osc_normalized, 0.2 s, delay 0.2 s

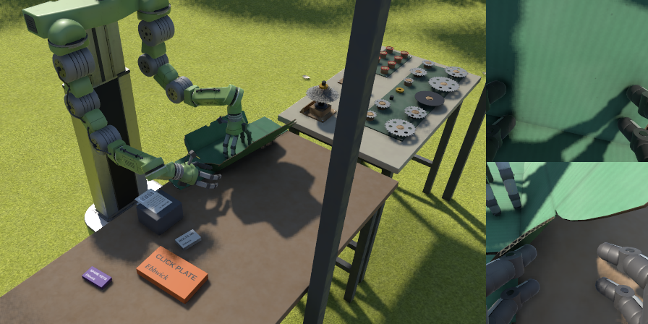R 574 -15 832, 30 82 -49, 95 -28 11, 55, tips 19 -35 147, 18 36 147, -18 36 147, -18 -36 147. L 510 217 798, 11 1 -99, -13 99 0, 110, tips 17 62 146, 18 -63 145, -18 -59 147, -18 59 147. Base. Camera 1527 -985 2002, -49 60 -63, 77 64 1

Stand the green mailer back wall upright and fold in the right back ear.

[-0.038, 0.115, 0.005, 0.050, 0.158, -0.132, 0.14, 0.000, 0.000, 0.000, 0.000, 0.000, 0.000, 0.000, 0.000, 0.000, 0.000, 0.000, 0.000, 0.000, 0.000, 0.000, 0.000, 0.000, 0.000, -0.49, 0.000, 0.000, 0.000, 0.000, 0.000, 0.000, 0.000, 0.000, 0.000, 0.000, 0.000, 0.000, 0.000, 0.000, 0.000]
